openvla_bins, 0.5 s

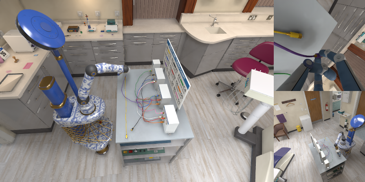R -119 -229 1512, -2 -7 100, -1 -100 -7, 18, tips 0 29 101, 11 2 147, -11 1 146. Base. Camera 1968, 2 -66 -75

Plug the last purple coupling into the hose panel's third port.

171 156 66 128 176 184 5 128 128 128 128 128 128 128 128 128 128 128 128
